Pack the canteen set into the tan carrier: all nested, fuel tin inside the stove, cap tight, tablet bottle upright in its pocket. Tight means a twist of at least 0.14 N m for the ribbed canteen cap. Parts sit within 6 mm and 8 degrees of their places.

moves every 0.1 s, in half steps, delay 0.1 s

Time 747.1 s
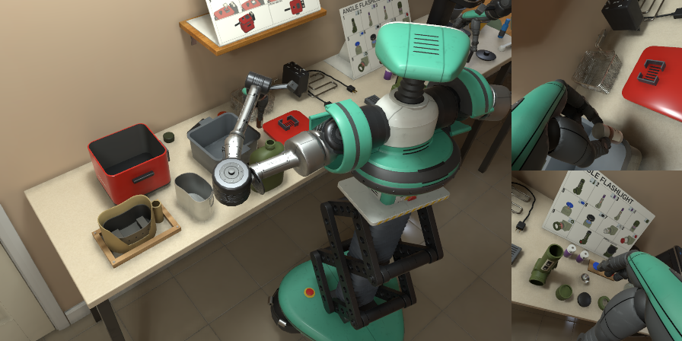C545 R689697612500600500458500591096t515488623i521606624m504606625r487607622l472604602e731698529 L509730542501600501507501400007t515469624i515439625m507455563r490458556l478458551e494703437

L416502417496482499500e560558443
L414500417498480500500e558548455
L414500418498480502500e553538462
L414502417498480502500e546530472
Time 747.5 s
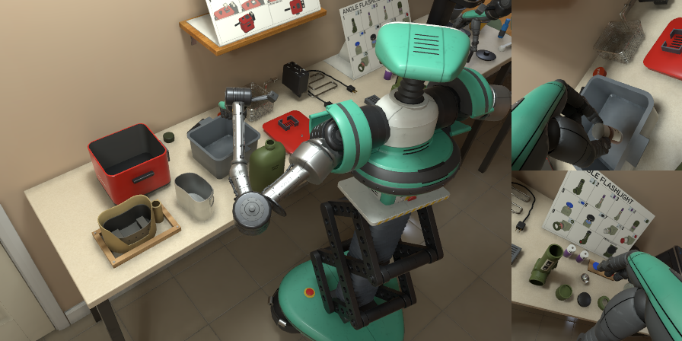C545 R689697612500600500458500591096t515488623i521606624m504606625r487607622l472604602e731698529 L492729525501600501521501402007t515469624i515439625m507455563r490458556l478458551e507716425

L414500418498480500500e539522475
L416500419498480500500e530516484
L416498419498480500500e524510487
L414500417498480502500e517508492
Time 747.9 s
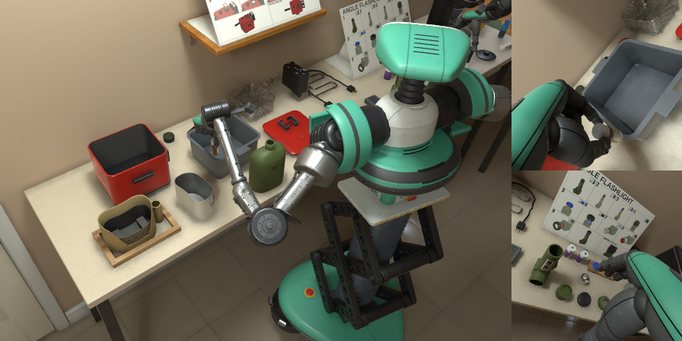C545 R689697612500600500458500591096t515488623i521606624m504606625r487607622l472604602e731698529 L474730508501600501535500406007t515469624i515439625m507455563r490458556l478458551e516721420

L414500417498480502500e513504492
L416500419498480502500e507500495
L416500419498482500500e498494498
L416498419500482500500e494492499
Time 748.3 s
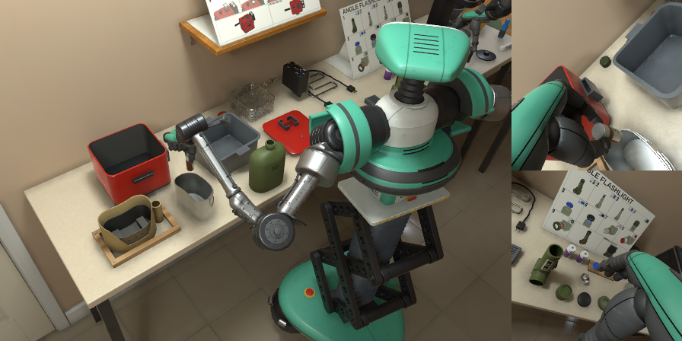C545 R689697612500600500458500591096t515488623i521606624m504606625r487607622l472604602e731698529 L456730490501600500548500412007t515469624i515439625m507455563r490458556l478458551e519722418

L417500421500480502500e490490503
L423502426498480502500e487490504
L441512444498486502500
L464524465500492502500
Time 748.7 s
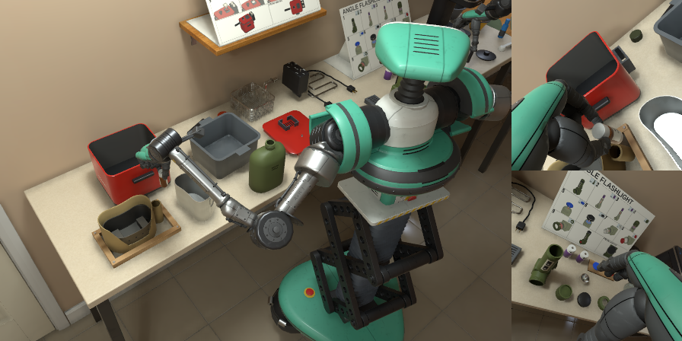C545 R689697612500600500458500591096t515488623i521606624m504606625r487607622l472604602e731698529 L441730475501600500559500419007t515469624i515439625m507455563r490458556l478458551e517720419

L484518484500496502500
L495508495
hold
hold
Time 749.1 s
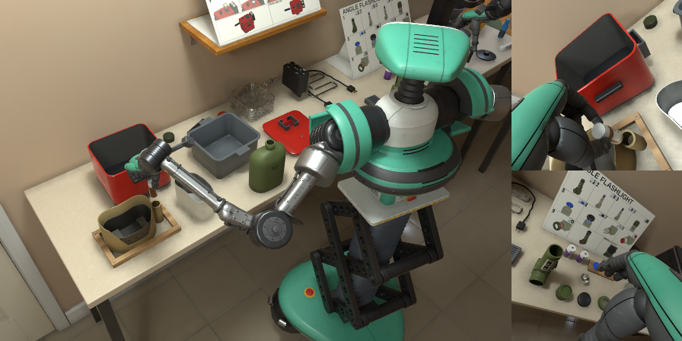C545 R689697612500600500458500591096t515488623i521606624m504606625r487607622l472604602e731698529 L434734469501600500563500422007t515469624i515439625m507455563r490458556l478458551e517720418

L499514506498502500500
L497532510498504500500
L497542506
L500540502
